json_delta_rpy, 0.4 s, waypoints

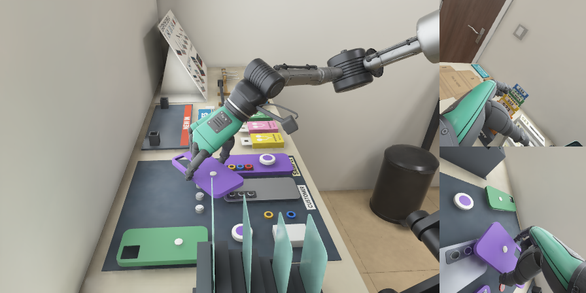R 602 -174 56, 22 -28 -93, 79 61 0, 51, tips 14 1 125, 15 90 125, 6 44 64, -10 41 57, -22 41 52. L 397 436 240, 76 -60 -24, -63 -78 -3, 96, tips 15 12 123, 21 -106 124, 4 -106 125, -13 -107 122, -28 -104 102. Base. Camera 592 375 431, -3 -86 -51, -100 5 -1

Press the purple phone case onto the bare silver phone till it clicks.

{"right": {"position": {"x": -59.9, "y": 2.7, "z": 0.0}, "rotation": {"roll": 0.4, "pitch": 0.7, "yaw": 25.0}, "grip": 0.38, "thumb": {"thumb_x": 0.1, "thumb_y": 11.7, "thumb_z": 0.9}, "index": {"index_x": 1.0, "index_y": -13.2, "index_z": 0.0}, "middle": {"middle_x": 0.0, "middle_y": 0.8, "middle_z": -0.5}, "ring": {"ring_x": 0.0, "ring_y": 0.8, "ring_z": -0.7}, "little": {"little_x": 0.1, "little_y": 0.8, "little_z": -0.7}}, "left": {"position": {"x": -0.2, "y": -0.1, "z": 0.3}}, "base": {"forward": -0.5, "left": -0.3, "turn_left": 0.0}}
